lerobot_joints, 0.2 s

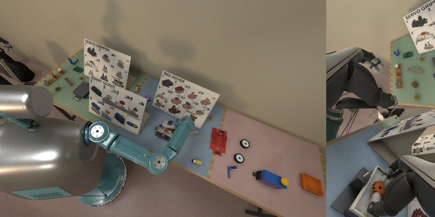R joints 116 127 -103 89 119 -92 -97, 195 -591 55, 0 0 -100, 51 86 0, 17, tips 17 22 107, 18 63 108, 6 45 64. L joints 139 47 -77 94 89 -102 46, 521 249 423, 0 0 -100, -100 0 0, 69, tips 15 -5 124, 24 -88 126, 7 -88 125. Torso joints 193. Base. Camera -150 -456 949, 50 -13 -86, -10 -99 9
{"right_j1.pos": 116.4, "right_j2.pos": 126.8, "right_j3.pos": -103.2, "right_j4.pos": 88.6, "right_j5.pos": 119.2, "right_j6.pos": -91.5, "right_j7.pos": -97.3, "right_grip.pos": 17, "right_thumb_x.pos": 17.2, "right_thumb_y.pos": 22.0, "right_thumb_z.pos": 107.1, "right_index_x.pos": 18.2, "right_index_y.pos": 62.7, "right_index_z.pos": 108.3, "right_middle_x.pos": 6.3, "right_middle_y.pos": 44.7, "right_middle_z.pos": 64.4, "left_j1.pos": 138.8, "left_j2.pos": 46.9, "left_j3.pos": -76.6, "left_j4.pos": 93.6, "left_j5.pos": 89.5, "left_j6.pos": -102.1, "left_j7.pos": 46.4, "left_grip.pos": 71, "left_thumb_x.pos": 15.3, "left_thumb_y.pos": -4.8, "left_thumb_z.pos": 124.4, "left_index_x.pos": 24.2, "left_index_y.pos": -88.4, "left_index_z.pos": 125.5, "left_middle_x.pos": 6.5, "left_middle_y.pos": -88.4, "left_middle_z.pos": 125.4, "t1.pos": 192.9, "forward.pos": 0.0, "left.pos": 0.0, "turn_left.pos": 0.0}

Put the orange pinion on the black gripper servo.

{"right_j1.pos": 116.3, "right_j2.pos": 126.8, "right_j3.pos": -103.1, "right_j4.pos": 88.6, "right_j5.pos": 119.3, "right_j6.pos": -91.5, "right_j7.pos": -97.3, "right_grip.pos": 2, "right_thumb_x.pos": 15.3, "right_thumb_y.pos": 24.0, "right_thumb_z.pos": 106.1, "right_index_x.pos": 19.1, "right_index_y.pos": 57.1, "right_index_z.pos": 105.6, "right_middle_x.pos": 6.3, "right_middle_y.pos": 44.7, "right_middle_z.pos": 64.3, "left_j1.pos": 138.8, "left_j2.pos": 46.9, "left_j3.pos": -76.6, "left_j4.pos": 93.6, "left_j5.pos": 89.5, "left_j6.pos": -102.1, "left_j7.pos": 46.4, "left_grip.pos": 72, "left_thumb_x.pos": 15.3, "left_thumb_y.pos": -4.4, "left_thumb_z.pos": 124.3, "left_index_x.pos": 24.1, "left_index_y.pos": -88.7, "left_index_z.pos": 125.3, "left_middle_x.pos": 6.5, "left_middle_y.pos": -88.6, "left_middle_z.pos": 125.4, "t1.pos": 192.9, "forward.pos": 0.0, "left.pos": -0.1, "turn_left.pos": 0.0}
